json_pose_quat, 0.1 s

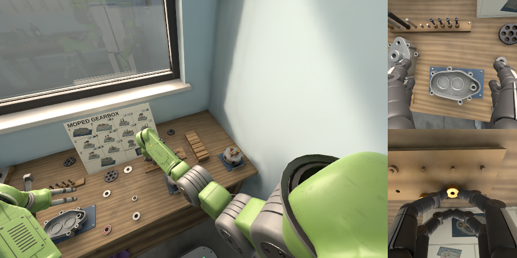R 657 -15 35, 31 1 -95, -1 100 0, 13, tips 18 -14 146, 18 15 146, -18 7 143, -18 -4 142. L 512 394 165, 40 14 -91, 3 -99 -15, 126, tips 18 74 147, 18 -74 147, -18 -74 147, -18 74 147. Base. Camera 108 -31 774, 63 -28 -72, -41 -91 0
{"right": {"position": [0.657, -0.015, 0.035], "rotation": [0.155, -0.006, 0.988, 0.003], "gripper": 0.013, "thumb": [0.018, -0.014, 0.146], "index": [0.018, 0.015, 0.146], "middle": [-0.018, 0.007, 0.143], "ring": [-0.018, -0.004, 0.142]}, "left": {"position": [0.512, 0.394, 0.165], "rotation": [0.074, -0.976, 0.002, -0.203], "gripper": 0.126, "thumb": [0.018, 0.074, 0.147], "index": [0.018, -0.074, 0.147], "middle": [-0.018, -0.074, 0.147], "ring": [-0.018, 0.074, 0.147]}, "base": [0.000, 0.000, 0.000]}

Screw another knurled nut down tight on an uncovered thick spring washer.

{"right": {"position": [0.649, -0.017, 0.053], "rotation": [0.154, -0.115, 0.981, 0.020], "gripper": 0.000, "thumb": [0.018, -0.002, 0.142], "index": [0.018, -0.001, 0.140], "middle": [-0.018, -0.001, 0.140], "ring": [-0.018, 0.004, 0.140]}}
